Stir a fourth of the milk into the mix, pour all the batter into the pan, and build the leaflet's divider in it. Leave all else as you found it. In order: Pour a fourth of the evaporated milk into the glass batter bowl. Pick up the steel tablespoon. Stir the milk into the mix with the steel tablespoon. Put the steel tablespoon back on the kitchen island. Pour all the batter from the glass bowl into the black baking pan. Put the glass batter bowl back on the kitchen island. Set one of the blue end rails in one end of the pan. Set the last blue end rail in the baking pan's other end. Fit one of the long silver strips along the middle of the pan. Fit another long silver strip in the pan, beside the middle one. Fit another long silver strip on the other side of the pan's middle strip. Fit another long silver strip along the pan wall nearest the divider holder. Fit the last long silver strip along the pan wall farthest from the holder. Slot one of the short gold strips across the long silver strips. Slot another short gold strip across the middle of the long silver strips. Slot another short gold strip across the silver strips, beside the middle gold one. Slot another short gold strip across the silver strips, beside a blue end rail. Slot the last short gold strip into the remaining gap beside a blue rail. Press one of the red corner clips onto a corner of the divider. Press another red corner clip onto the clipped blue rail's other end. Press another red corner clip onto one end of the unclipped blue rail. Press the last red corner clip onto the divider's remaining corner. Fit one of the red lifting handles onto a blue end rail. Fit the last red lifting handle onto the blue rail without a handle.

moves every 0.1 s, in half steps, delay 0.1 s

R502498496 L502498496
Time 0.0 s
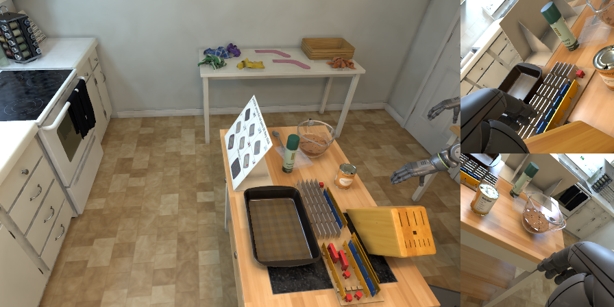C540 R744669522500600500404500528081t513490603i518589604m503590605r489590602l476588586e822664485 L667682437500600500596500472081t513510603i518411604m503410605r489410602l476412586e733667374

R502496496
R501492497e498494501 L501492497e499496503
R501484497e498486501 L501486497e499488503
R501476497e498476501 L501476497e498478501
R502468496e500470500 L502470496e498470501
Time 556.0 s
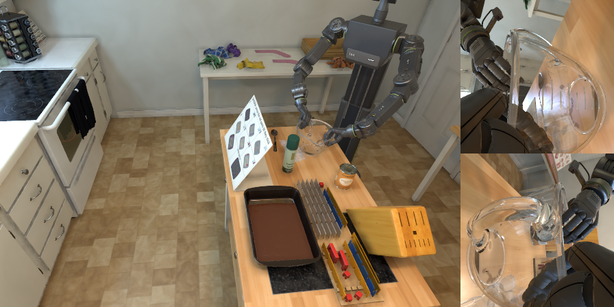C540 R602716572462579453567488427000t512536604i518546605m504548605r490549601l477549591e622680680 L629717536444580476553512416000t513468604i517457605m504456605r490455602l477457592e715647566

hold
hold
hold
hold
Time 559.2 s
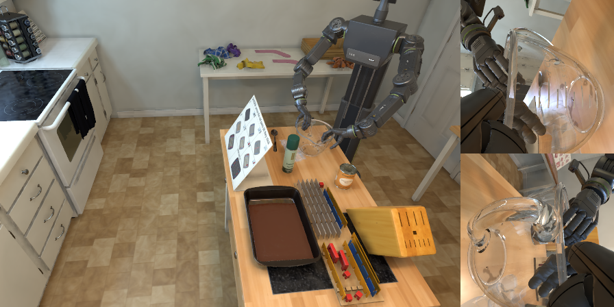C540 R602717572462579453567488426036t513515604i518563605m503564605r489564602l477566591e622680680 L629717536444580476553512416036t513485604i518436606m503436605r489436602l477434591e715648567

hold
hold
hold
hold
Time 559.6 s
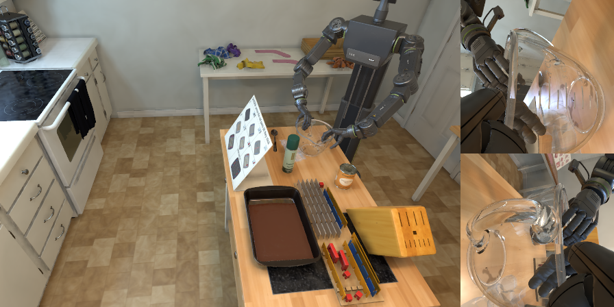C540 R602717572462579453567488427036t513515604i518563605m503564605r489564602l477566591e622680680 L630717536444580476553512416036t513485604i518436606m503436605r489436602l477434591e715648566

hold
R501474502 L504472505
R502448503 L504448505
R504424505 L504424505
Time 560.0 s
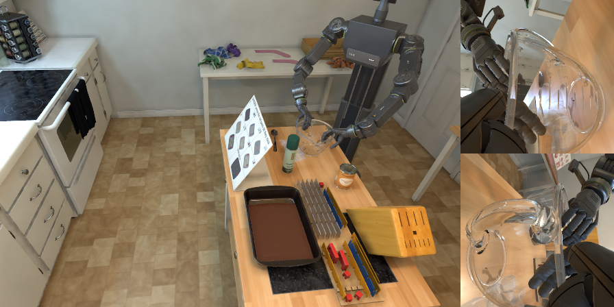C540 R602716572462580453567488427036t513515604i518563605m503564605r489564602l477566591e622680680 L630716536444580476553512416036t513485604i518436606m503436605r489436602l477434591e716647566

R506414508 L508412507e524430476
R511396511 L511394511e532416475
R517378515 L517378515e540402477
R521368517 L521368517
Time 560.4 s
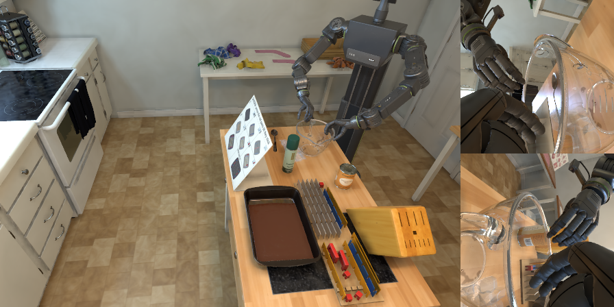C540 R603702572462579453567488427036t513515604i518563605m503564605r489564602l477566591e618678681 L630702537444579476553512416036t513485604i518436606m503436605r489436602l477434591e722634561

R521370517 L521370517
R515408513 L515408513
L509450508
R502484503
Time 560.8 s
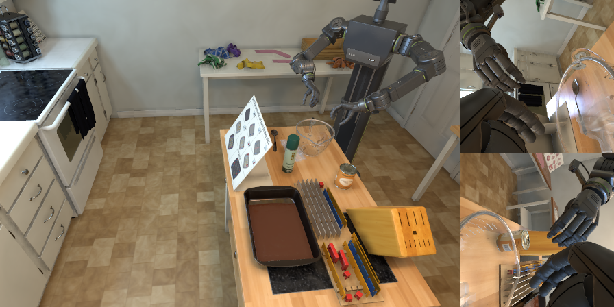C540 R606681575462579453567488426036t513515604i518563605m503564605r489564602l477566591e614672681 L633681539444579475554512416036t513485604i518436606m503436605r489436602l477434591e730618559

hold
hold
hold
hold
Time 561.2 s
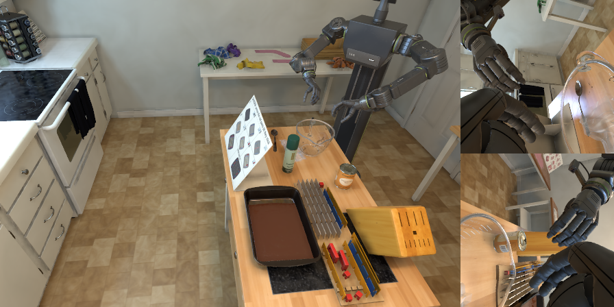C540 R606679575462580453567488426036t513515604i518563605m503564605r489564602l477566591e613672680 L634680539444580476553512416036t513485604i518436606m503436605r489436602l477434591e730617559

hold
hold
hold
hold
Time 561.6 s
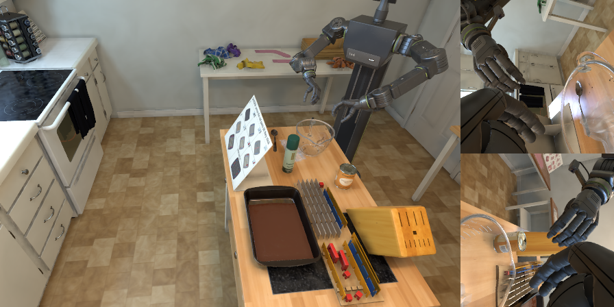C540 R606679575462579453567488426036t513515604i518563605m503564605r489564602l477566591e613672680 L634679539444580476553512416036t513485604i518436606m503436605r489436602l477434591e730617559

hold
hold
hold
hold
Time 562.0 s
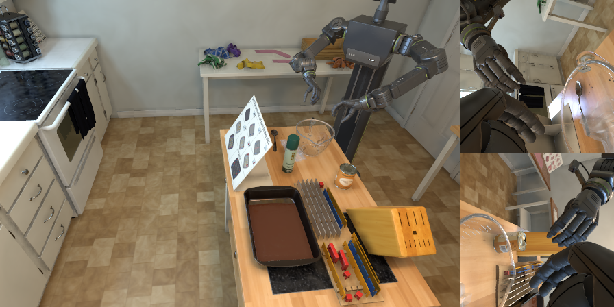C540 R606679575462579453567488426036t513515604i518563605m503564605r489564602l477566591e613672680 L634679539444580476553512416036t513485604i518436606m503436605r489436602l477434591e730617559

hold
hold
hold
hold
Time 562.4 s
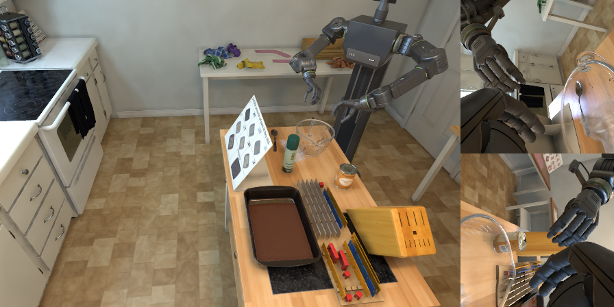C540 R606679575462579453567488426036t513515604i518563605m503564605r489564602l477566591e613672680 L634679539444580476553512416036t513485604i518436606m503436605r489436602l477434591e730617559

hold
hold
hold
hold
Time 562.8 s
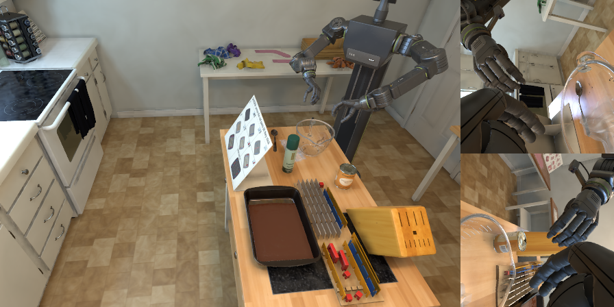C540 R606679575462579453567488426036t513515604i518563605m503564605r489564602l477566591e613672680 L634679539444580476553512416036t513485604i518436606m503436605r489436602l477434591e730617559

hold
hold
hold
hold
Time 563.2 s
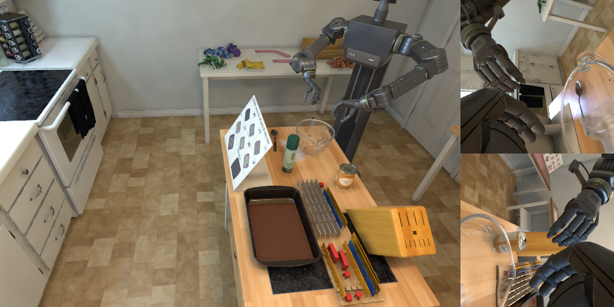C540 R606679575462579453567488426036t513515604i518563605m503564605r489564602l477566591e613672680 L634679539444580476553512416036t513485604i518436606m503436605r489436602l477434591e730617559

hold
hold
hold
hold
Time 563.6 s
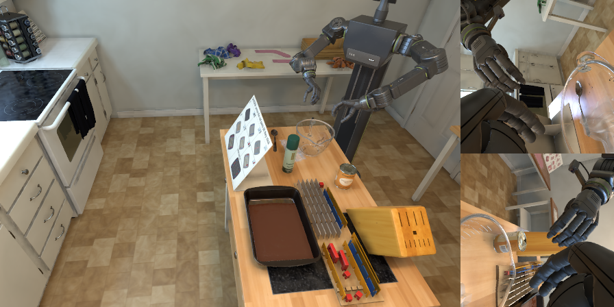C540 R606679575462579453567488426036t513515604i518563605m503564605r489564602l477566591e613672680 L634679539444580476553512416036t513485604i518436606m503436605r489436602l477434591e730617559

hold
hold
hold
hold
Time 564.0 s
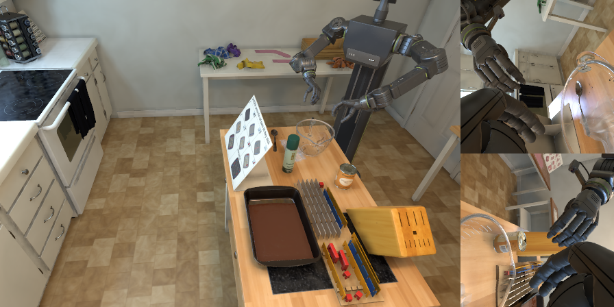C540 R606679575462579453567488426036t513515604i518563605m503564605r489564602l477566591e613672680 L634679539444580476553512416036t513485604i518436606m503436605r489436602l477434591e730617559

hold
hold
hold
hold
